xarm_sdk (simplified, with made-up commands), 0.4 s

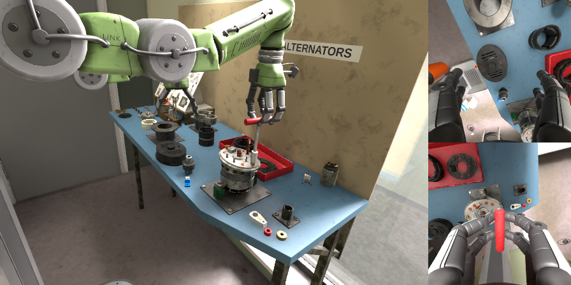R 541 -163 275, 0 -2 -100, -18 -98 2, 10, tips 19 -12 145, 18 14 146, -18 13 145, -18 -13 145. L 480 226 194, 0 0 -100, 94 -34 0, 126, tips 18 73 147, 18 -74 147, -18 -74 147, -18 74 147. Base. Camera 64 -592 500, 54 73 -43, 82 -58 4
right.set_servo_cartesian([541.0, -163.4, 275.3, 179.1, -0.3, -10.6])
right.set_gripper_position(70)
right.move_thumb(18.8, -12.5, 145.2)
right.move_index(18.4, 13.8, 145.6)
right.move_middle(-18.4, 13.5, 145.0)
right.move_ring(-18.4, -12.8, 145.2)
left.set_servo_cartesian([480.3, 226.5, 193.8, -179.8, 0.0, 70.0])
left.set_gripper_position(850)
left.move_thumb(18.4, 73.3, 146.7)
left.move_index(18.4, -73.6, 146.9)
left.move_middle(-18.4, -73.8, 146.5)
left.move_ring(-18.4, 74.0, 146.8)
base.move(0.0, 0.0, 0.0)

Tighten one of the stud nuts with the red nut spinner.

right.set_servo_cartesian([541.5, -168.0, 272.5, 179.1, 0.1, -26.6])
right.set_gripper_position(2)
right.move_thumb(18.7, 16.5, 128.2)
right.move_index(18.4, -28.2, 116.7)
right.move_middle(-18.4, -28.2, 116.3)
right.move_ring(-18.4, 28.1, 116.9)
left.set_servo_cartesian([480.4, 226.2, 193.8, -179.8, 0.0, 70.0])
left.move_thumb(18.4, 73.7, 146.7)
left.move_index(18.4, -74.1, 147.1)
left.move_middle(-18.4, -73.3, 147.2)
left.move_ring(-18.4, 73.9, 146.8)
base.move(-0.2, 0.0, 0.0)
